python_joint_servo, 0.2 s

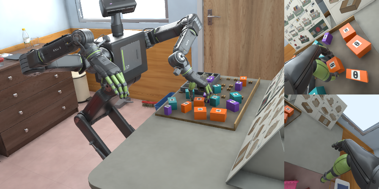R joints 34 106 -8 110 102 -75 18, 377 -442 251, 0 0 -100, 100 0 0, 96, tips 15 -12 123, 21 106 124, 4 106 125, -13 107 122, -28 104 102. L joints 110 7 -115 96 72 -78 113, 505 -9 54, 0 0 -100, -94 -34 0, 47, tips 15 -15 125, 24 -78 126, 7 -78 126, -10 -40 66, -21 -39 59. Torso joints 340. Camera 1075 -1122 658, -58 70 -41, 79 60 -10
right.servo_j([0.600, 1.853, -0.135, 1.928, 1.781, -1.307, 0.316])
right.gripper.move(0.096)
right.move_thumb(0.015, -0.012, 0.123)
right.move_index(0.021, 0.106, 0.124)
right.move_middle(0.004, 0.106, 0.125)
right.move_ring(-0.013, 0.107, 0.122)
right.move_little(-0.028, 0.104, 0.102)
left.servo_j([1.920, 0.120, -1.999, 1.682, 1.256, -1.362, 1.966])
left.gripper.move(0.047)
left.move_thumb(0.015, -0.015, 0.125)
left.move_index(0.024, -0.078, 0.126)
left.move_middle(0.007, -0.078, 0.126)
left.move_ring(-0.010, -0.040, 0.066)
left.move_little(-0.021, -0.039, 0.059)
torso.move(0.340)

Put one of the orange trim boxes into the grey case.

left.gripper.move(0.032)
left.move_thumb(0.015, -0.020, 0.124)
left.move_index(0.024, -0.073, 0.125)
left.move_middle(0.006, -0.075, 0.125)
left.move_ring(-0.010, -0.040, 0.065)
